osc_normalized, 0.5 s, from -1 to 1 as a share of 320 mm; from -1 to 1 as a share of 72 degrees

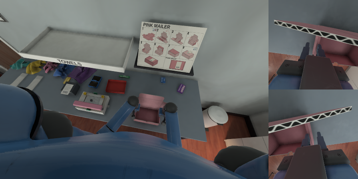R 361 -178 89, 7 0 -100, -2 -100 0, 28. L 366 62 89, 7 0 -100, -2 -100 0, 28. Base. Head 10 60. Camera 96 11 917, 49 9 -87, 17 -98 0

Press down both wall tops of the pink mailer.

[0.001, -0.001, 0.048, 0.000, 0.000, 0.000, 0.40, -0.001, 0.001, 0.047, 0.000, 0.000, 0.000, 0.40, 0.000, 0.000, 0.000, 0.000, 0.000]
